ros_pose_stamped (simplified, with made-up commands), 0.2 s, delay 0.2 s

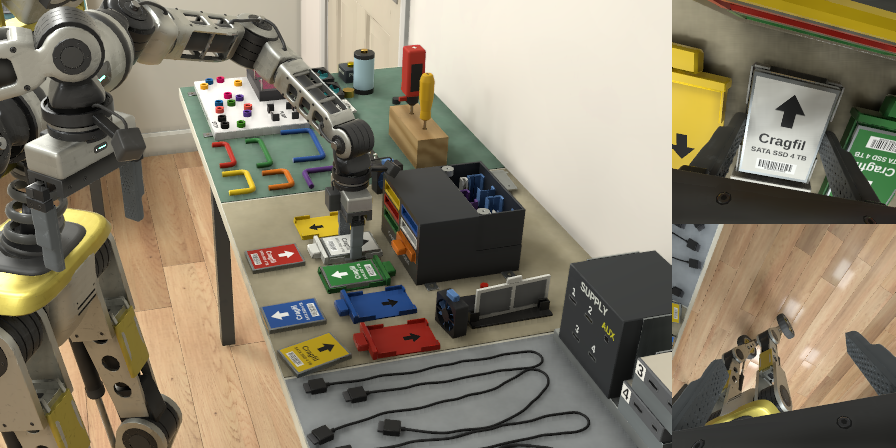R 290 -349 413, 0 0 -100, -29 -96 0, 110. L 412 336 18, 0 0 -100, 50 -87 0, 68. Base. Camera 744 -1128 931, -21 84 -50, 97 24 1
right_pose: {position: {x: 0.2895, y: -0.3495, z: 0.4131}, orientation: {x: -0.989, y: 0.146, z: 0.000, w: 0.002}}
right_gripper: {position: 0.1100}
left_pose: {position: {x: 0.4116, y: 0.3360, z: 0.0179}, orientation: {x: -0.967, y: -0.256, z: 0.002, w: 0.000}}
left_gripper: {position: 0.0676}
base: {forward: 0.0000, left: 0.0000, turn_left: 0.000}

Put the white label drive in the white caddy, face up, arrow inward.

left_pose: {position: {x: 0.4114, y: 0.3358, z: 0.0156}, orientation: {x: -0.967, y: -0.256, z: 0.002, w: 0.000}}
left_gripper: {position: 0.0826}
base: {forward: 0.0002, left: 0.0001, turn_left: 0.000}
